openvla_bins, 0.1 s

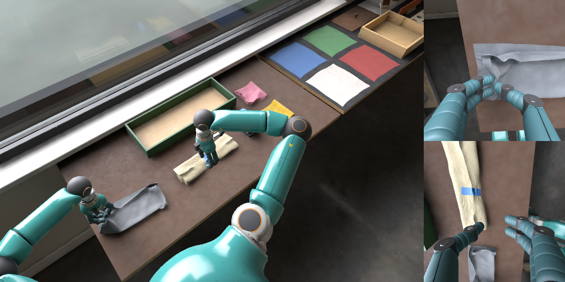R -23 72 1146, 1 61 80, 63 62 -48, 36, tips 0 -27 146, 12 26 147, -12 26 147. L -412 290 1107, 3 60 80, 85 -44 30, 0, tips 0 6 142, 12 -7 145, -12 -7 144. Base. Camera 1119, -2 -60 -80

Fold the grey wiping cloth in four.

128 128 128 128 128 128 72 128 128 128 128 128 128 128 128 128 127 130 129 128 128 128 0 128 128 128 128 128 128 128 128 128 128 128 128
